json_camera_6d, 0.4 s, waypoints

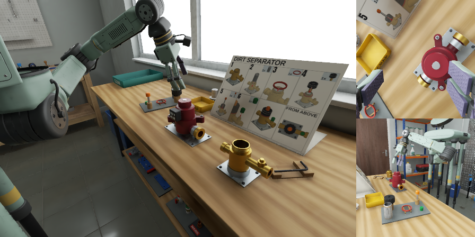R 14 -149 660, 38 69 62, -23 72 -66, 88. Base. Camera 390, -7 -89 -45
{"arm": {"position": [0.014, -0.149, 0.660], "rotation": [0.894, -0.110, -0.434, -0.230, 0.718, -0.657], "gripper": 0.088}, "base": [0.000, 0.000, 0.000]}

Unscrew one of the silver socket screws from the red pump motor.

{"arm": {"position": [-0.005, -0.135, 0.667], "rotation": [0.373, 0.458, -0.807, -0.888, 0.427, -0.169], "gripper": 0.056}, "base": [-0.001, 0.000, 0.000]}
